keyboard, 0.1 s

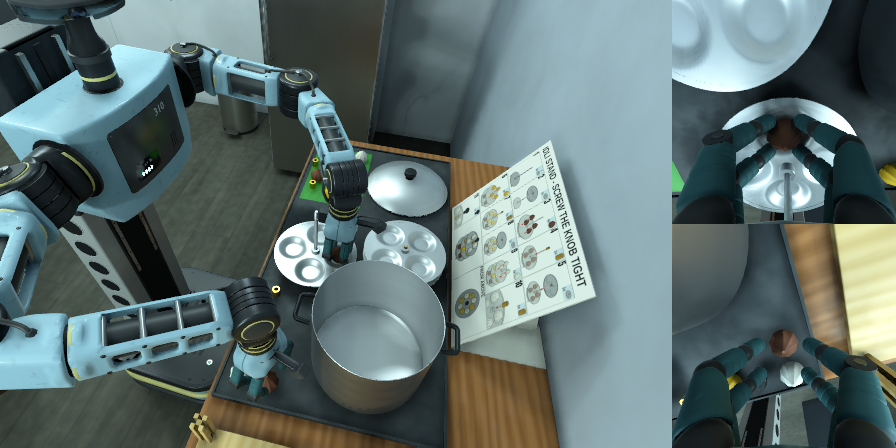R -90 691 268, 0 100 0, -51 0 -86, 38, tips 19 -27 131, 19 27 131, -19 27 131, -19 -28 131. L 44 691 543, 0 100 0, -27 0 -96, 18, tips 19 18 130, 19 -16 130, -19 -16 130, -19 17 131. Base. Camera 1556, 4 74 67, 100 -5 0

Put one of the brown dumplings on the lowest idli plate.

R> d1 f9 s1 L> r1 x4 middle 0 -1 1
